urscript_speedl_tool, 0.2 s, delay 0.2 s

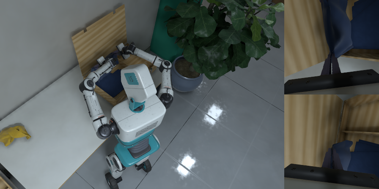R -47 1469 1439, -52 71 47, 57 70 -43, 7. L -184 1470 1264, -50 74 45, 60 67 -45, 5. Base. Camera 2528, 11 82 57, 99 -13 0

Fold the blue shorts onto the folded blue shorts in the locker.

speedl(in_tool([0.004, 0.086, 0.034, -0.08, -0.02, -0.01]), a=5) # right
rq_move(243) # right
speedl(in_tool([0.002, 0.084, 0.034, -0.04, 0.00, -0.06]), a=5) # left
rq_move(255) # left
set_base([0.000, 0.000, 0.00])
